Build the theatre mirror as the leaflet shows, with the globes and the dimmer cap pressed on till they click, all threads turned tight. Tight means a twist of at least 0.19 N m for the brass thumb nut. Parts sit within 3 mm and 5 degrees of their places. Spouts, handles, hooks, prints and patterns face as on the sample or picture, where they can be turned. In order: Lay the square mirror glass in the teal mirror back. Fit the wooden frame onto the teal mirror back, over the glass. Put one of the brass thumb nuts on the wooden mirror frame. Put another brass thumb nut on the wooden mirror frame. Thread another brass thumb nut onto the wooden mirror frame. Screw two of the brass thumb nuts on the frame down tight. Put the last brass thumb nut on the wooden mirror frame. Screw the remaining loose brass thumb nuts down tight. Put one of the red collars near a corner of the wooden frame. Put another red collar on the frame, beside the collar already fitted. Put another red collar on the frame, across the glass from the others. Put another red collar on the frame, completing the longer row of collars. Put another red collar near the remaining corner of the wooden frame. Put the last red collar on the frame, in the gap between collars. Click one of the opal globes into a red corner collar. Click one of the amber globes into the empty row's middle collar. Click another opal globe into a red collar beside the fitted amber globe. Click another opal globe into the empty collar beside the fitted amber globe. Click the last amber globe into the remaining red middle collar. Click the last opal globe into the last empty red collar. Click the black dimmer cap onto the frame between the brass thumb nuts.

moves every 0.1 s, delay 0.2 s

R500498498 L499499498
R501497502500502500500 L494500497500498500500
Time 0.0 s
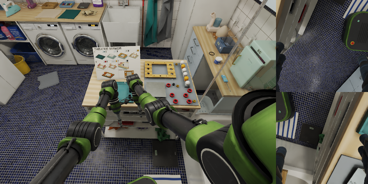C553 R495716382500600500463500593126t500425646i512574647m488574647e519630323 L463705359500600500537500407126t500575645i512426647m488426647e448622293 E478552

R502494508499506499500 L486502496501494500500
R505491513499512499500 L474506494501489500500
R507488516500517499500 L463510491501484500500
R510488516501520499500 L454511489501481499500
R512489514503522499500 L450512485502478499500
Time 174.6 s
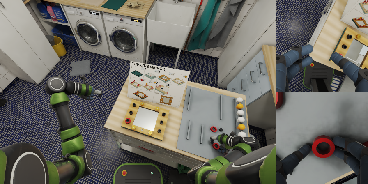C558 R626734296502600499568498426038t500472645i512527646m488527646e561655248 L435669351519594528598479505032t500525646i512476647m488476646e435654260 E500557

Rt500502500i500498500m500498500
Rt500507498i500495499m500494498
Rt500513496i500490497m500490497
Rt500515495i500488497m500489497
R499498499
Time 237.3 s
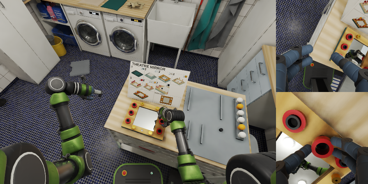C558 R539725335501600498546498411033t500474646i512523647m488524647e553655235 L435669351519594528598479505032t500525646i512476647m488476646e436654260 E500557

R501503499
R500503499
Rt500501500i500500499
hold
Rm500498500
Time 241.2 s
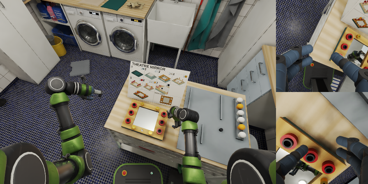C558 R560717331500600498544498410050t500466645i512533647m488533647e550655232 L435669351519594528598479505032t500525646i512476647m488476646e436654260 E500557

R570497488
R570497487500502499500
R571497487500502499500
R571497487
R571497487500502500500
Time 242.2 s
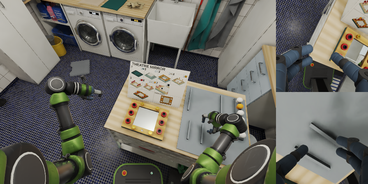C558 R615715322499600500539500408050t500466645i512533647m488533647e558655249 L435669351519594528598479505032t500525646i512476647m488476646e435654260 E500557

R570497487500502499500
R570496487500502499500
R570496487500502500500
R570496487500502500500
R569496487500502500500
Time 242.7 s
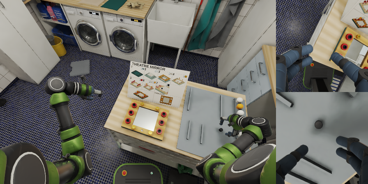C558 R643715318500600500537500407050t500466645i512533647m488533647e575652258 L435669351519594528598479505032t500525646i512476647m488476646e435654260 E500557

R566497488500502499500
R557499489
R543502491
R528504494500501499500
hold
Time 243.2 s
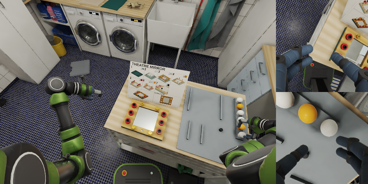C558 R667715314500600500535500406050t500466645i512533647m488533647e596642263 L434669351519594528598479505032t500525646i512476647m488476646e435654260 E500557

hold
hold
hold
R499499499500500500500
hold
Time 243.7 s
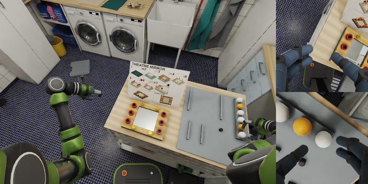C558 R671716313500600500534500406050t500466645i512533647m488533647e600640264 L434669351519594528598479505032t500525646i512476647m488476646e435654260 E500557

hold
R499505499
R498512498
R498519498
R498523497
R498522498
R498519498
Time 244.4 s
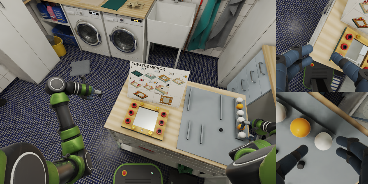C558 R671721313500600500534500406050t500466645i512533647m488533647e601639264 L434669351519594528598479505032t500525646i512476647m488476646e435654260 E500557

R498512499
hold
hold
hold
hold
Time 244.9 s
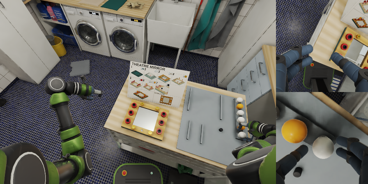C558 R671726313500600500534500406050t500466645i512533647m488533647e603638265 L434669351519594528598479505032t500525646i512476647m488476646e435654260 E500557

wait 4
R498498498t500508500i500491500m500495500
Rt500510500i500489500
Rt500505500i500494500m500495500
R499499499t500504500i500495500m500495500
Rm500495500
Rt500505499i500495499m500496499
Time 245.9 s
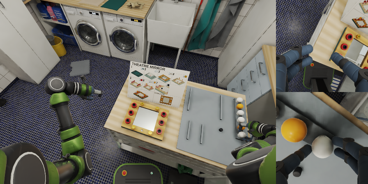C558 R671726312500600500534500406036t500474645i512525647m488528647e602638265 L434669351519594528598479505032t500525646i512476647m488476646e435654260 E500557

Rt500514495i500488496m500490497
Rt500520492i500483494m500486495
R499493499t500516494i500486495m500489496
R499482499t500511497i500488497m500492498
R490472500500499500500
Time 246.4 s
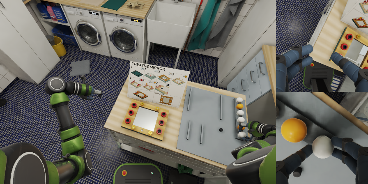C558 R671726312500600500534500406029t500477644i512524647m488523646e602638265 L434669351519594528598479505032t500525646i512476647m488476646e435654260 E500557

R475466500500497500500t500510498
R457470501500495500500i500489497m500493499
R442480501500493500500t500512496i500488496m500492498
R432489502500492500500
R427496502500492500500
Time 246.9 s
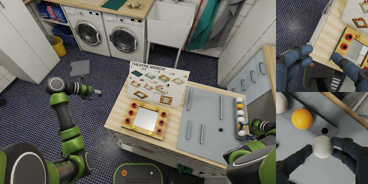C558 R663716313500600500537500407030t500477645i512523647m488523646e589646261 L434669351519594528598479505032t500525646i512476647m488476646e435654260 E500557

R426498502500492501500
R426499502500493501500t500510497i500488497m500493498
R426499502500493501500
R426499502500494500500
R426499502500494500500
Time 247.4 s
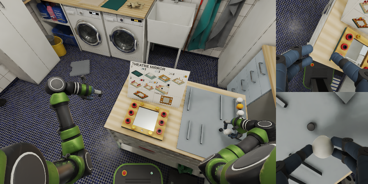C558 R635714314500600500547500412030t500477645i512524647m488523646e567654253 L435669351519594528598479505032t500525646i512476647m488476646e435654260 E500557

R427499502
R427499502500496501500i500489496m500494498
R427499503t500509498i500489497
R427499502501498501500
R427500502t500510497m500493498
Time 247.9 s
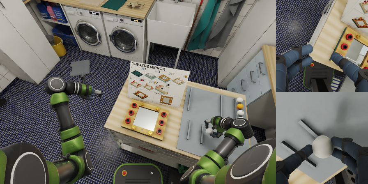C558 R606714316501600500553499415030t500477645i512524647m488523646e550655242 L435669351519594528598479505032t500525646i512476647m488476646e435654260 E500557

R427500502
R427499502501501501500
R428499502500502501500
R428499502500503501500
R428500502501503500500
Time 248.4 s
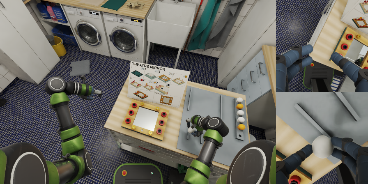C558 R577714317501600500553500415030t500476645i512523647m488523646e543653226 L435669351519594528598479505032t500525646i512476647m488476646e436654260 E500557

R428499503501504500500
R429500502501504501500
R431500503501504501500
R439502502501504501500
R453505502
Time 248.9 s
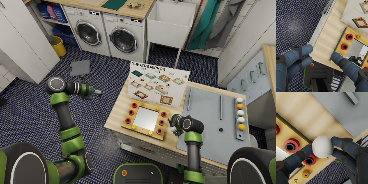C558 R549714319501600500549499413030t500476645i512523647m488523646e551652217 L435669352519594528598479505032t500525646i512476647m488476646e436654261 E500557

R469506501
R484505500500501501500t500508498i500491497m500496499
Rt500506499i500492498m500497500
hold
Rt500507498m500496499
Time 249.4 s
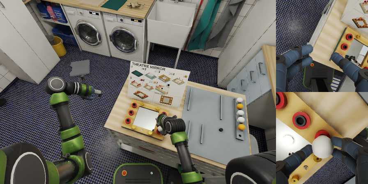C558 R533716319501600500546500411030t500476645i512524647m488523646e557652219 L435669352519594528598479505032t500525646i512476647m488476646e436654260 E500557

R500499499t500507498m500497499
Rt500506498i500493498
R500500499m500498499
R501502498
R501504498m500497499
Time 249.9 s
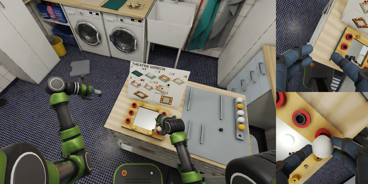C558 R533716319500600500546500411031t500476645i512524647m488523646e557652219 L435669352519594528598479505032t500525646i512476647m488476646e436654261 E500557

R501504499t500507498i500492497m500496499
R500503499i500491497
Rt500508498
R500501498m500495499
hold
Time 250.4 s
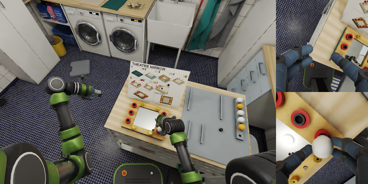C558 R533718319500600500546500411031t500476645i512523646m488524646e557652219 L435669352519594528598479505032t500525646i512476647m488476646e436654261 E500557

R501500498
hold
R501501499
R500503499
R500504499
hold
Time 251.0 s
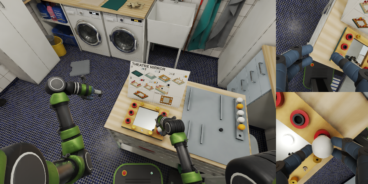C558 R533718319500600500546500411030t500476645i512523646m488523646e557652219 L435669352519594528598479505032t500525646i512476647m488476646e436654261 E500557

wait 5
R501500500
hold
hold
hold
hold
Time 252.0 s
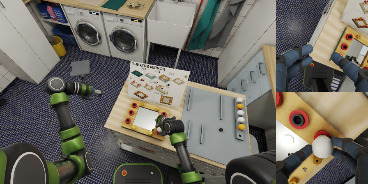C558 R533719319500600500546500411030t500476645i512523646m488523646e557652219 L435669352519594528598479505032t500525646i512476647m488476646e436654261 E500557

R501503499
R501508498
R501511498
R500513498
R501515497t500509498i500490498
R501517497t500511497i500488497m500493498
